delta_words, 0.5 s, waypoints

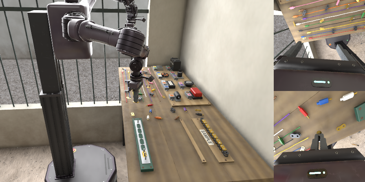R 7 544 1012, 0 100 0, -33 0 -94, 5. L -34 307 1484, 0 100 0, -17 0 -99, 110. Base. Camera 596, 1 44 90, 100 -2 0

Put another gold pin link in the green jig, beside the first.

R right 10 up 27 near 119 cw 22 close 5 L up 1 near 2 B500500500
